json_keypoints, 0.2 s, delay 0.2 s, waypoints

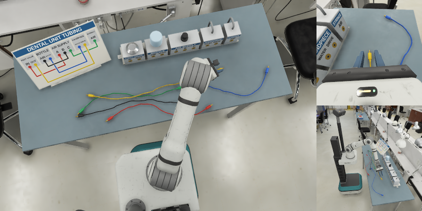R 546 -384 71, 23 -76 -61, -96 -29 0, 30. Base. Camera 108 18 1367, 21 -3 -98, -16 -99 0
{"arm": {"points": [517.9, -293.1, 143.8, 569.8, -376.7, 70.7, 522.0, -391.4, 70.7]}, "base": [0.0, 0.0, 0.000]}

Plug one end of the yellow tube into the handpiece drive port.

{"arm": {"points": [518.8, -292.6, 131.4, 570.3, -376.5, 58.3, 522.4, -391.1, 58.6]}}
